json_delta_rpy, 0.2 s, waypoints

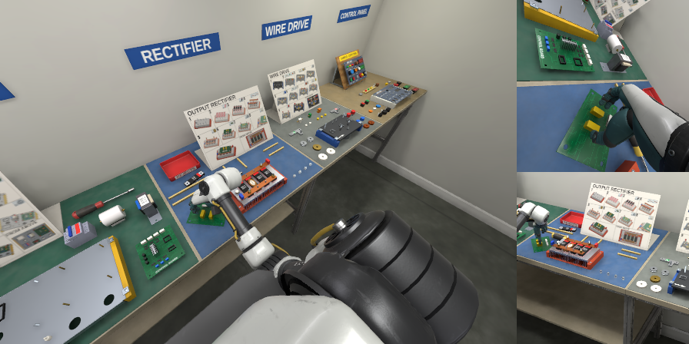R 481 -132 38, 2 2 -100, 70 71 3, 54, tips 15 12 124, 24 81 125, 6 81 125, -10 40 62, -22 39 56. Base. Head -39 48. Camera 52 -53 698, 52 -42 -75, -63 -77 0

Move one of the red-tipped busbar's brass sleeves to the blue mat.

{"arm": {"position": {"x": 0.4, "y": 0.5, "z": 12.6}, "rotation": {"roll": 0.0, "pitch": 0.1, "yaw": 0.0}, "thumb": {"thumb_x": 0.0, "thumb_y": -0.1, "thumb_z": 0.0}, "index": {"index_x": -0.1, "index_y": 0.4, "index_z": 0.0}, "middle": {"middle_x": 0.0, "middle_y": 0.3, "middle_z": 0.0}, "ring": {"ring_x": 0.0, "ring_y": 0.0, "ring_z": 2.0}, "little": {"little_x": 0.0, "little_y": 0.0, "little_z": 2.0}}, "head": {"pan": 0.5, "tilt": 0.0}}
